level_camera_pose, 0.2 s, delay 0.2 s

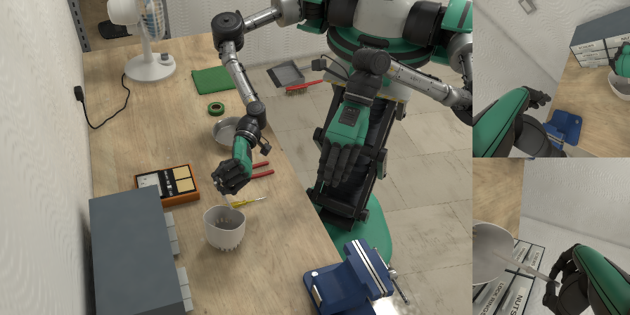R -66 795 696, -81 38 -45, 44 -11 -89, 0, tips 17 36 107, 19 54 108, 7 45 62, -10 42 56, -22 42 51. L 198 683 677, 0 100 0, 48 0 88, 96, tips 15 12 123, 21 -106 124, 4 -106 125, -13 -107 122, -28 -104 102. Camera 1011, -1 70 71, 100 2 0
R483699424419538455544489411000t500500500i500500500m500500500r500500500l500500500 L550671419500600500548500588096t500500500i500500500m500500500r500500500l500500500

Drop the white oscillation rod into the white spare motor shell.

R481698422422530445558499418000t502505497i501494497
